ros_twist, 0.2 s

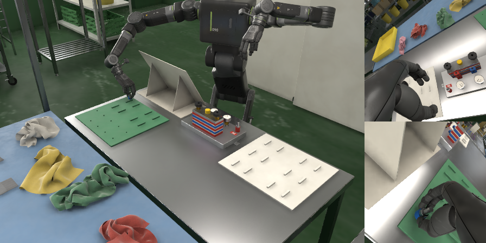R 393 -450 34, 0 0 -100, 21 98 0, 14, tips 15 34 124, 24 63 125, 6 62 125, -10 41 61, -21 40 55. L 398 239 384, 0 0 -100, -98 17 0, 49, tips 15 -15 124, 24 -79 125, 6 -79 125, -10 -40 66, -22 -39 59. Base. Camera 1907 625 968, -77 -37 -52, -42 91 -2

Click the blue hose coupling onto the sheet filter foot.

right_twist: {linear: {x: 0.002, y: -0.002, z: 0.093}, angular: {x: 0.00, y: 0.00, z: 0.00}}
right_gripper: {position: 0.000}
right_thumb: {thumb_x: 0.000, thumb_y: 0.000, thumb_z: 0.000}
right_index: {index_x: 0.000, index_y: 0.000, index_z: 0.000}
right_middle: {middle_x: 0.000, middle_y: 0.000, middle_z: 0.000}
right_ring: {ring_x: 0.000, ring_y: 0.000, ring_z: -0.008}
right_little: {little_x: -0.002, little_y: -0.004, little_z: -0.005}
left_twist: {linear: {x: 0.000, y: 0.000, z: 0.000}, angular: {x: 0.00, y: 0.00, z: 0.00}}
left_gripper: {position: 0.049}
left_thumb: {thumb_x: 0.000, thumb_y: 0.000, thumb_z: 0.000}
left_index: {index_x: 0.000, index_y: 0.000, index_z: 0.000}
left_middle: {middle_x: 0.000, middle_y: 0.000, middle_z: 0.000}
left_ring: {ring_x: 0.000, ring_y: 0.000, ring_z: 0.000}
left_little: {little_x: 0.000, little_y: 0.000, little_z: 0.000}
cmd_vel: {linear: {x: 0.000, y: 0.000}, angular: {z: 0.00}}
